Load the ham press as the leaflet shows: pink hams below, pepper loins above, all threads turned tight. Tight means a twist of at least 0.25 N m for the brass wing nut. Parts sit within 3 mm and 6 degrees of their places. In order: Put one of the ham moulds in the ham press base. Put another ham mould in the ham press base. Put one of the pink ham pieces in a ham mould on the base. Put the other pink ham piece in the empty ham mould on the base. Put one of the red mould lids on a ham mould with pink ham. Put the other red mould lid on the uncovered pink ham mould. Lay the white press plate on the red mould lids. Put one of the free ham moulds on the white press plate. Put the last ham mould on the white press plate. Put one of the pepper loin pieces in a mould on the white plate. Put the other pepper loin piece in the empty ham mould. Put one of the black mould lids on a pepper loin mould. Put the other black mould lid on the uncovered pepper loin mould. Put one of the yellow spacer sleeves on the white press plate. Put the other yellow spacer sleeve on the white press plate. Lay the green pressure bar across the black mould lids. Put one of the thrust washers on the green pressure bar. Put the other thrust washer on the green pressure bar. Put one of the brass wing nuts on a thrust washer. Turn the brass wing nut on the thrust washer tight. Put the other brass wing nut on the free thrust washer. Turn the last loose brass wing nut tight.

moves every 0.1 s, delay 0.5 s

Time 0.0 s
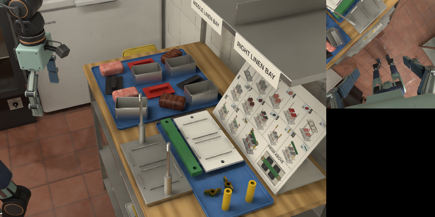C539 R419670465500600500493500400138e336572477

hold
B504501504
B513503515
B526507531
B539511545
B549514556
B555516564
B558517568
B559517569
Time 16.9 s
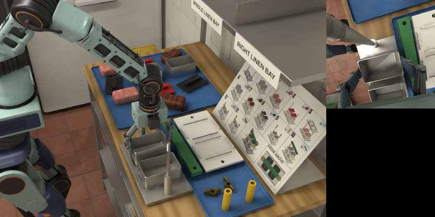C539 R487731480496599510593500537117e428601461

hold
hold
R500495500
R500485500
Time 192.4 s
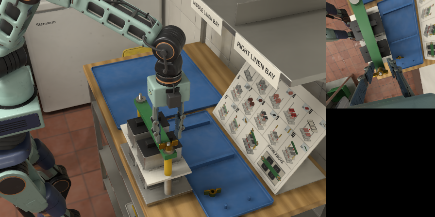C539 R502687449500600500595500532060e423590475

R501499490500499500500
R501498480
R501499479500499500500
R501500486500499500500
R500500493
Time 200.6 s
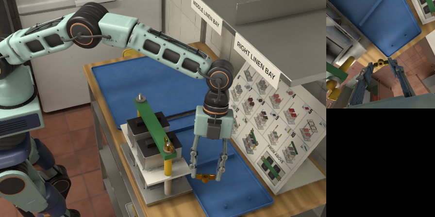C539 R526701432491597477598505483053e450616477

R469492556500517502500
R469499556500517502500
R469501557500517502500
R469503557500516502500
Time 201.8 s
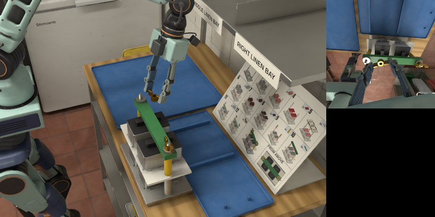C539 R491679490475596487563506422053e423584503

hold
hold
hold
hold
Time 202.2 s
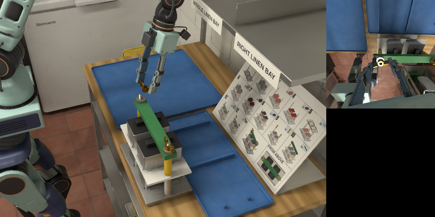C539 R486679498474596488561506421053e422583504

R496500499
R491500497501500500500
R490500496
R492501496
R496502498
R499503499
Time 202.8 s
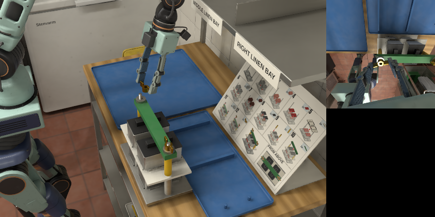C539 R486680498474596488561506421053e421583504

R500504500
R500504500
R500504500
R500504500
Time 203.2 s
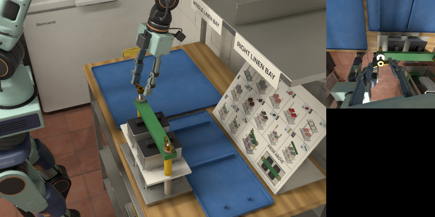C539 R482680497474596489561507421053e418581504

hold
hold
hold
R500503500
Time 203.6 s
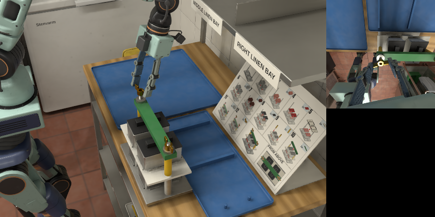C539 R482681497474596489561507421053e419582504

R500506500
R500507500
R501505500500500500511
hold
hold
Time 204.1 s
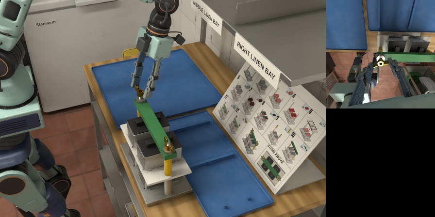C539 R482682497474596489561507421053e419582503

R500500500
R501500501
R509502507502500496500
R516503514504500491500
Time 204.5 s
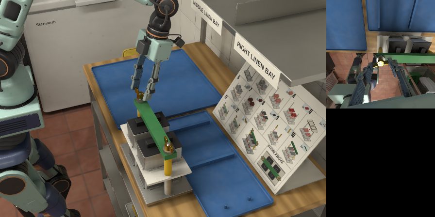C539 R482685497474596489561507421056e420582504

R512502511505500488500
R505501505505500488500
R500500501506500488500
R499500500505499489500
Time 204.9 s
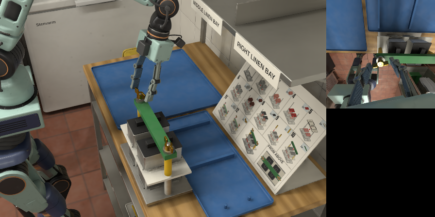C539 R483685497475596489561507421064e420582504

hold
R500500500501500498500
hold
R500500500500500500460
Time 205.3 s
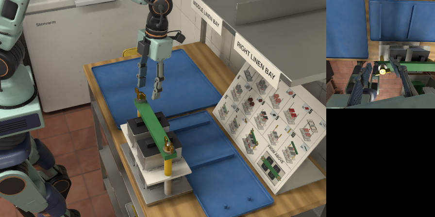C539 R487686501491600496562502421064e413579503

R499500500500500500460
R500500500500500500460
R500500500500500500460
R500500500500500500463
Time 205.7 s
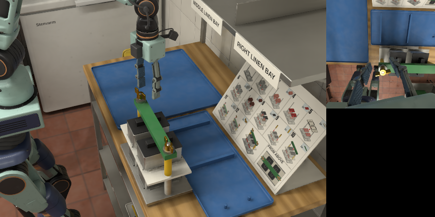C539 R487686501500600500562500422064e409577502

hold
hold
hold
hold
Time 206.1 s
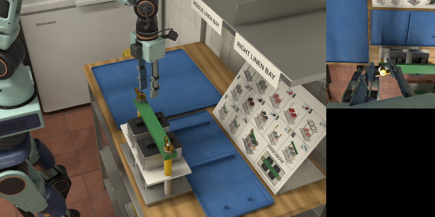C539 R487686501500600500562500422030e409577502

hold
R505500486500497500500
R506500473500494500500
R495500469500494501500
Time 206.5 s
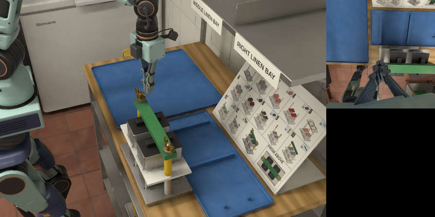C539 R487686501500600500562500422000e409577502

R480499475500494500500
R470499488500494500500
R467500503500494500500
R472500518500494500500
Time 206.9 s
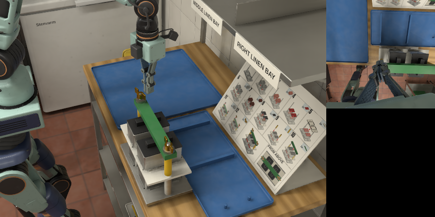C539 R488686497500600500565500424000e410578501

R479500527500494501500
R496500531500494501500
R515501529500493501500
R528501519500493501500
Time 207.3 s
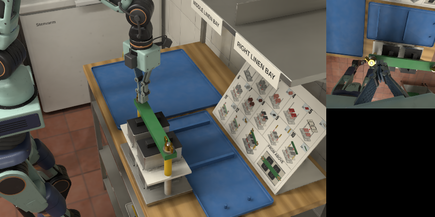C539 R480686489500600501571501430000e402575500

R533501507500494500500
R531501491501494499500
R525500479501494499500
R510500470500494499500
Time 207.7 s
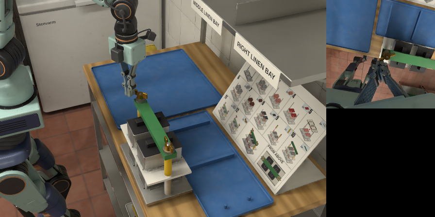C539 R475686501499600500578501438000e399574503

R493501469500494500500
R478500475500494500500
R471499484500494500500
R468499500500494500500
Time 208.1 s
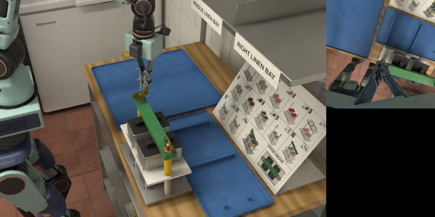C539 R487686501499600500583501445000e410578501

R469500514500494500500
R483501526499494500500
R499500532499494501500
R515501531500494501500
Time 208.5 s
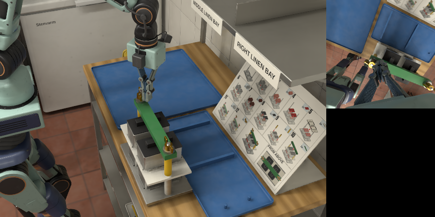C539 R483687489499600500588501453000e405576499

R524501524501494500500
R531500509501494500500
R532501493501494500500
R523501477500494500500
